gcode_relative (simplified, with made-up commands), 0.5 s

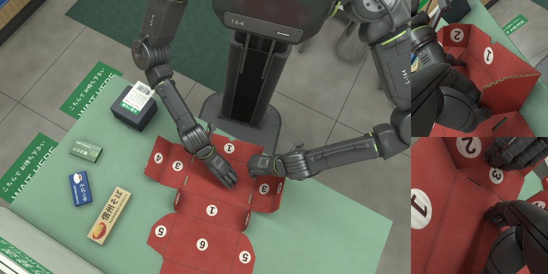R 378 -11 6, 1 -1 -100, 33 94 -1, 81, tips 11 -17 99, 17 98 98, 3 99 96, -11 101 96, -24 97 79. L 350 106 63, 0 7 -100, 6 100 7, 0, tips 14 -35 103, 18 -45 105, 6 -45 105, -11 -40 102, -23 -42 91. Base. Camera 687 18 1080, -36 -10 -93, -29 96 1

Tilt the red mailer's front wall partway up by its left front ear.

T1 G91 G1 X0.3 Y-0.1 Z-0.2
T1 M100 (thumb) 0.3 -0.9 -0.3
T2 G91 G1 X20.7 Y-5.0 Z-24.4 A-2.1 B0.3 C-6.5 S0.0
